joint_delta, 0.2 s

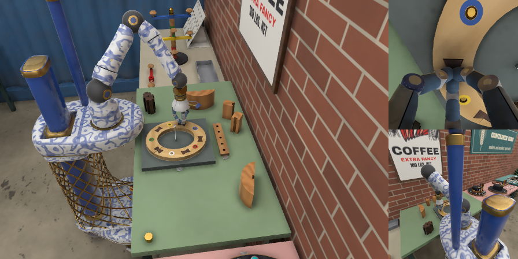R joints -47 41 -49 126 54 37 99, 424 40 66, 0 0 -100, -76 -65 0, 0, tips 0 -7 146, 5 3 147, -6 3 147. Torso joints 584. Base. Camera 355 -1145 1068, 8 74 -67, 99 -13 -2

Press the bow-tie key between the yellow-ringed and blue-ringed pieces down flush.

R486486482501481512514500t500510494i485492491m515492491 B500500500
